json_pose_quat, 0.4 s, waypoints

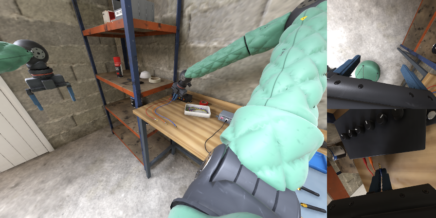R 554 -749 28, 42 -4 -91, -90 8 -42, 5. L 793 -119 159, 0 0 -100, 0 -100 0, 110. Camera 117 -76 391, 55 -67 -50, -77 -63 0
{"right": {"position": [0.554, -0.749, 0.028], "rotation": [0.145, -0.658, 0.721, -0.162], "gripper": 0.005}, "left": {"position": [0.793, -0.119, 0.159], "rotation": [0.001, -1.000, 0.000, 0.001], "gripper": 0.110}}

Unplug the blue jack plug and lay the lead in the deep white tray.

{"right": {"position": [0.511, -0.666, 0.131], "rotation": [0.140, -0.691, 0.695, -0.142], "gripper": 0.000}, "left": {"position": [0.792, -0.119, 0.159]}}
